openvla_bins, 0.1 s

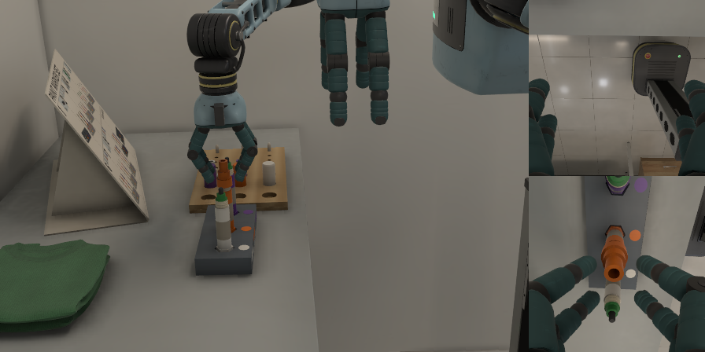R -65 -10 1158, 5 93 36, 100 -6 2, 33, tips 19 -25 131, 19 25 131, -19 24 131, -19 -24 131. L 87 -83 703, 4 93 37, 2 -37 93, 112, tips 19 66 131, 19 -66 131, -19 -66 131, -19 66 131. Base. Camera 560, -4 -93 -37

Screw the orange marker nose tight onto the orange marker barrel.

131 127 130 126 87 112 75 128 128 128 128 128 128 128 128 128 128 128 128 128 128 128 128 128 128 255 128 128 128 128 128 128 128 128 128 128 128 128 128 128 128
